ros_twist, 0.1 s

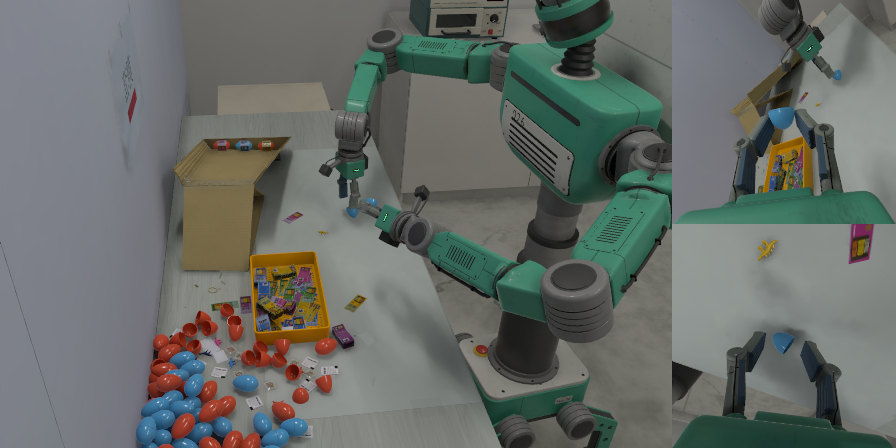R 443 -297 60, 0 -3 -100, 19 -98 2, 46. L 482 -11 210, 26 -94 -21, -82 -9 -57, 28. Base. Camera 898 1169 995, -23 -80 -55, -96 26 2

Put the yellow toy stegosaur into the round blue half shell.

right_twist: {linear: {x: 0.081, y: 0.063, z: 0.056}, angular: {x: -0.27, y: -0.80, z: -0.70}}
right_gripper: {position: 0.046}
left_twist: {linear: {x: 0.000, y: 0.000, z: 0.000}, angular: {x: 0.00, y: 0.00, z: 0.00}}
left_gripper: {position: 0.024}
cmd_vel: {linear: {x: 0.000, y: 0.000}, angular: {z: 0.00}}
